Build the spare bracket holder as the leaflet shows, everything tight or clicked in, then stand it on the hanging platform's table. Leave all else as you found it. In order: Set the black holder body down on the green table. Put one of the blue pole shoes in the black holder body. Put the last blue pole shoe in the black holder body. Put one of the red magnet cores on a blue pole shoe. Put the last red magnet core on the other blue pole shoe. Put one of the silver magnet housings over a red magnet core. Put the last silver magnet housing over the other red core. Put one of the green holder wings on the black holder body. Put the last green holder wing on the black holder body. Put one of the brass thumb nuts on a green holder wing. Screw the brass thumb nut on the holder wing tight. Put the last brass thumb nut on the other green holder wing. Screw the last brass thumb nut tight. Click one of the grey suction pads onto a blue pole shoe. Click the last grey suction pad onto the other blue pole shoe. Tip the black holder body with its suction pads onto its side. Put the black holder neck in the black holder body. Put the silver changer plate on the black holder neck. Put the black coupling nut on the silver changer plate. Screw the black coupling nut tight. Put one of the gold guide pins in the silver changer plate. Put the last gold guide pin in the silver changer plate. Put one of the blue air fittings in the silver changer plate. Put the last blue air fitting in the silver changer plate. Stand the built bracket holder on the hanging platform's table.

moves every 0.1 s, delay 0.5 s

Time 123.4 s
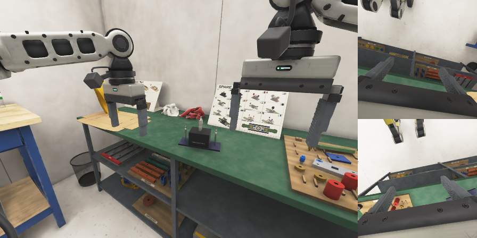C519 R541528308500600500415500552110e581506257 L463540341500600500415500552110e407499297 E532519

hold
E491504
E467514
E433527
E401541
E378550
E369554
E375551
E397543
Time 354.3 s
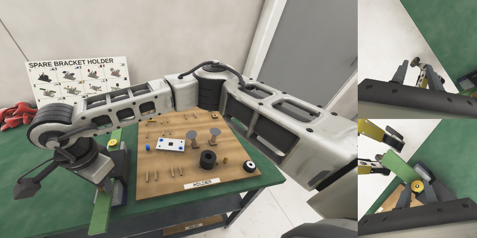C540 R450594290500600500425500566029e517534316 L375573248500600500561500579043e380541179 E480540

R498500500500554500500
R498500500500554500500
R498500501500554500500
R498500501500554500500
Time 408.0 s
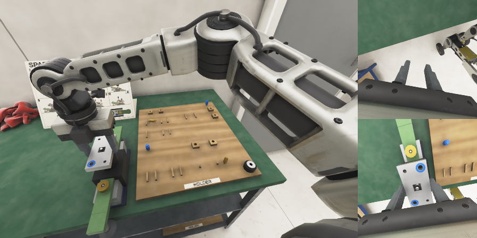C540 R446582308500600500598500521058e517515314 L376573249500600499595499469036e380540181 E480540

hold
R500501500500500500514
R500501500500500500508
R500501500
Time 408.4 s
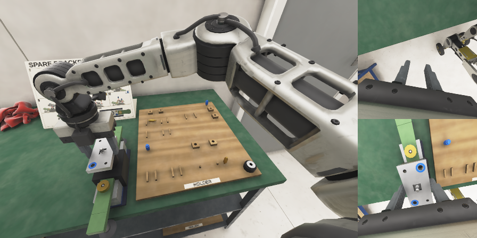C540 R446584309500600500598500521058e517516314 L376573249500600499595499469036e380540181 E480540

hold
R500494500
R500483500
R508475501501499500500
R521473503500497500500
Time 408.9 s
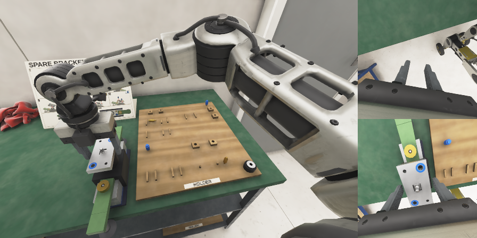C540 R446584309500600500598500521066e517516314 L376573249500600499595499469036e380540181 E480540

R536482506500496500500
R549498508500494500500
R556510508500492500500
R557513509500492499500
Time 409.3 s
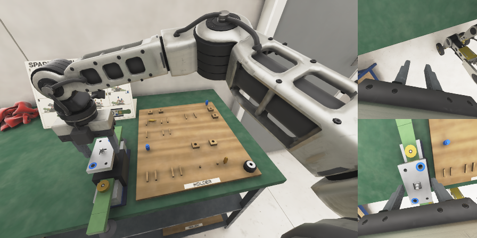C540 R447578309500600500598500521066e519512314 L376573249500600499595499469036e380540181 E480540

R557514509499493499500e553502505
R557514508499493499500
R557513508500492500500
R557513509500492500500
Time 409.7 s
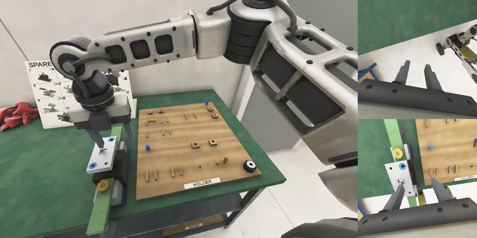C540 R464574311499600500596500528066e538509320 L376573249501600499595499469036e380540181 E480540

R557513509500492499500
R557513509500493499500
R557513508500493499500
R557513508500492499500e552513472
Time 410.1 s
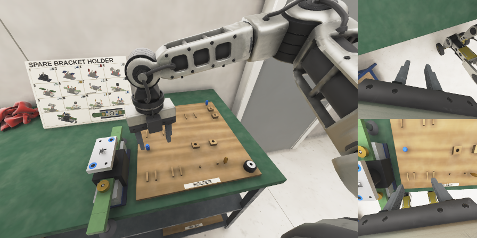C540 R489580315500600500592500539066e563511320 L376573249501600499595499469036e380540181 E480540

R556513509500492499500
R556513509500493500500
R557512502500493500500
R556509492500493499500
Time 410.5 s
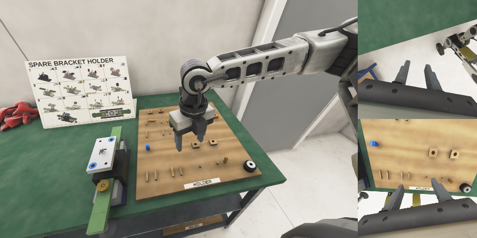C540 R514586319499600500587500550066e588518313 L376573249501600499595499469036e380540181 E480540

R550507484500494499500
R541507480500495499500
R528510483500496499500
R513515491
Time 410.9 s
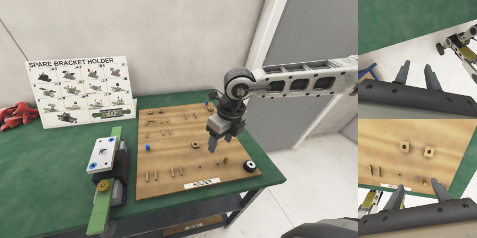C540 R540592323499600500580501560066e610526296 L376573249501600499595499469036e380540181 E480540

R503515498
hold
R500501500
hold
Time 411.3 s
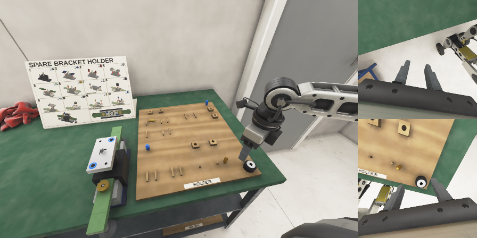C540 R561596316500600500574500567066e621535276 L376573249500600499595499469036e380540181 E480540

hold
R500507500500500500488
R499514500
R500518500
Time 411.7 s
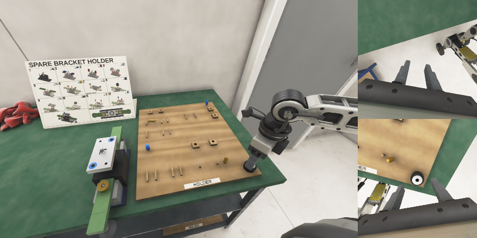C540 R562600315500600500574500567066e621535276 L376573249500600499595499469036e380540181 E480540

R500517500
R500515500
R500513500
R500507500
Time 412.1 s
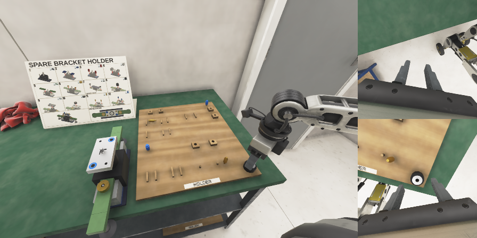C540 R562602315500600500574500567054e621535276 L376573249500600499595499469036e380540181 E480540

R500502500
hold
hold
R500500500500500500460
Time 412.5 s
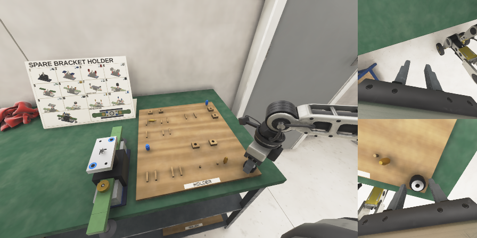C540 R562609315500600500574500567054e620535278 L376573249500600499595499469036e380540181 E480540

R500500500500500500460
R500500500500500500460
R500500500500500500490
R500493500500500500490
R499482500500500500490
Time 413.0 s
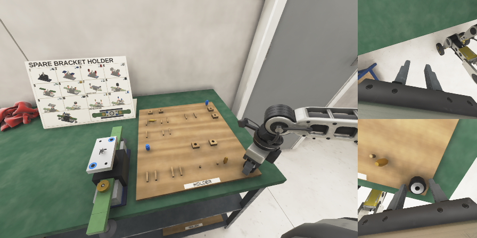C540 R562610315500600500574500567039e620535278 L376573249500600499595499469036e380540181 E480540

R493471505500494500500
R482462514500485500500
R471460519500476500500
R463463519500471500500
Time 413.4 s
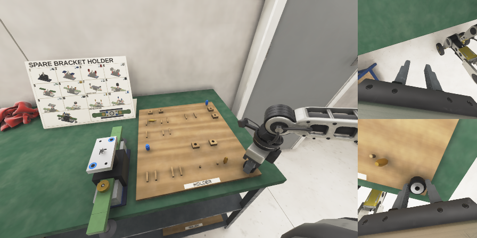C540 R562608315500600500574500567039e620535278 L376573249500600499595499469036e380540181 E480540

R459471513500467500500
R456480506500461500500e470479538
R454488500500457500500e465478536
R451492496500456500500
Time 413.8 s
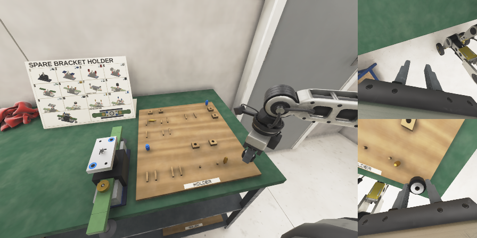C540 R554594320500600500558500581039e617531285 L376573249500600499595499469036e380540181 E480540

R450493493500456501500
R450493493499456501500
R450494493499456500500
R450494493500455500500e452491522
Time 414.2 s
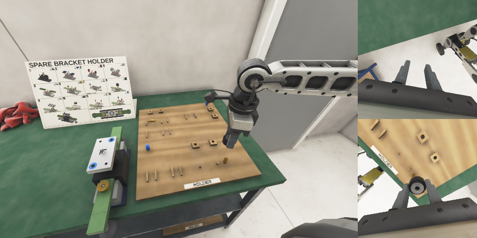C540 R532584323501600500495500600039e603522302 L376573249500600499595499469036e380540181 E480540

R450493493500455501500e452492517
R450493494500456501500e452494513
R450494494500456501500
R449493493500456501500
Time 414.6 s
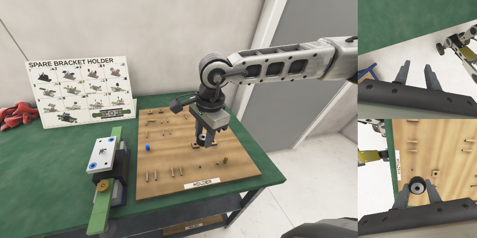C540 R510581319501600500433501574039e584518315 L376573249500600499595499469036e380540181 E480540

R450493493500456501500
R450493493500455501500
R450494493500455500500
R450494494501455500500
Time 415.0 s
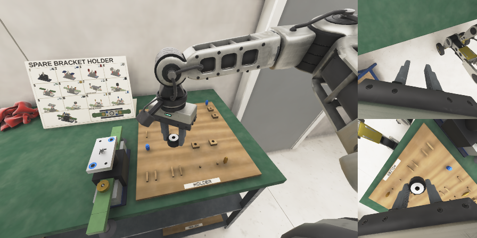C540 R490578317500600500403500524039e562515322 L376573249500600499595499469036e380540181 E480540

R450493494501456501500
R451493493500457501500
R458495494500462501500
R468496496501471501500
